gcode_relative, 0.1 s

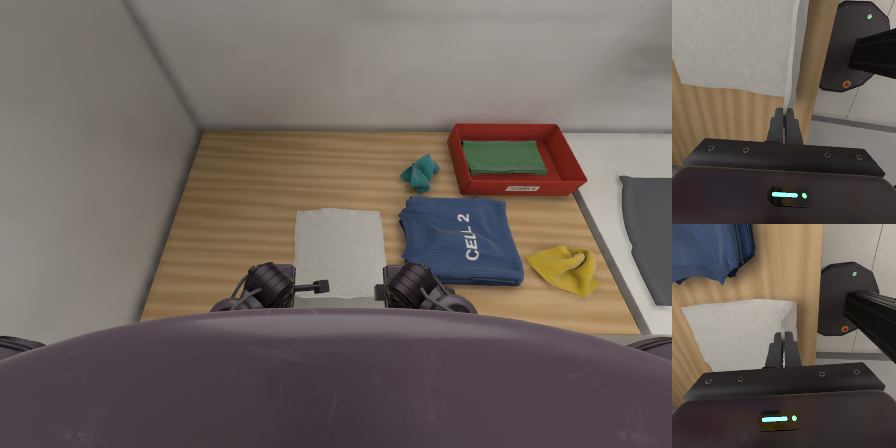R 263 -127 161, 15 0 -99, -99 0 -15, 3. L 265 114 161, 15 0 -99, -99 1 -15, 3. Base. Head 0 62. Camera 116 0 817, 47 0 -88, 0 -100 0

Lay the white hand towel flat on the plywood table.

T1 G91 G1 X8.9 Y-1.3 Z-4.9 A-0.4 B1.9 C0.0 S0.0
T2 G91 G1 X8.3 Y-1.2 Z-4.7 A0.0 B1.9 C0.0 S0.0
